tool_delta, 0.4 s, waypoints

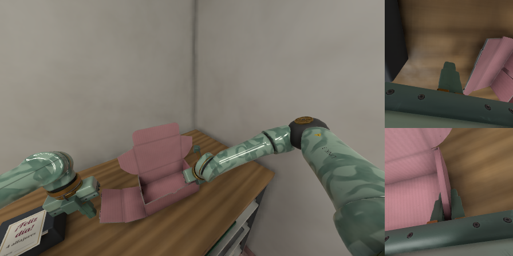R -11 456 435, -31 76 57, 88 0 48, 10. L -331 436 254, 13 99 5, 86 -14 49, 0. Base. Camera 485, 0 44 90, 100 0 0

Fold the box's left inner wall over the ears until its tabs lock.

R496501507499500500499 L502501502500500500501 B500500500
